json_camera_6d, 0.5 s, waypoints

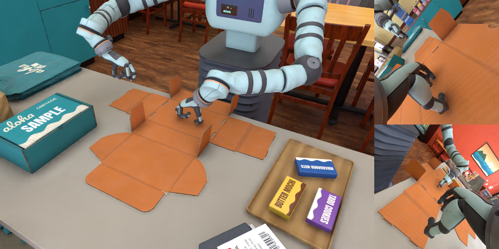R -222 -158 1016, 8 82 56, 88 21 -43, 25, tips 13 13 91, 13 66 92, 5 36 62. L 6 -11 969, -2 80 60, 88 30 -37, 26, tips 13 -13 90, 13 -65 91, 5 -37 62. Base. Camera 1373, 1 -80 -60
{"right": {"position": [-0.222, -0.158, 1.016], "rotation": [0.475, -0.525, 0.706, 0.877, 0.213, -0.431], "gripper": 0.025, "thumb": [0.013, 0.013, 0.091], "index": [0.013, 0.066, 0.092], "middle": [0.005, 0.036, 0.062]}, "left": {"position": [0.006, -0.011, 0.969], "rotation": [0.474, -0.523, 0.708, 0.880, 0.296, -0.371], "gripper": 0.026, "thumb": [0.013, -0.013, 0.090], "index": [0.013, -0.065, 0.091], "middle": [0.005, -0.037, 0.062]}, "base": [0.000, 0.000, 0.000]}

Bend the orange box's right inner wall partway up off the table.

{"right": {"position": [-0.238, -0.105, 1.066], "rotation": [0.476, -0.524, 0.707, 0.877, 0.221, -0.426], "gripper": 0.025, "thumb": [0.013, 0.013, 0.090], "index": [0.013, 0.065, 0.092], "middle": [0.005, 0.037, 0.063]}, "left": {"position": [0.008, -0.007, 0.972], "rotation": [0.473, -0.521, 0.710, 0.881, 0.293, -0.372], "gripper": 0.026, "thumb": [0.013, -0.013, 0.090], "index": [0.013, -0.066, 0.092], "middle": [0.005, -0.037, 0.062]}, "base": [0.000, 0.000, 0.000]}
